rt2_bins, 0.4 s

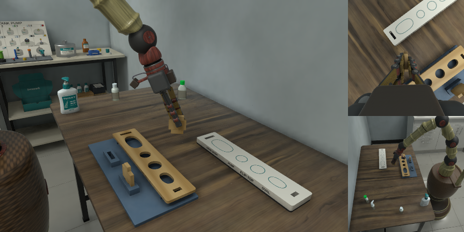R 612 -188 112, 32 -23 -92, -57 -82 1, 9. Base. Camera 201 -801 465, 49 76 -41, 84 -53 2

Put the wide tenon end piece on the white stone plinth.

0 181 119 125 129 128 186 255 128 128 128
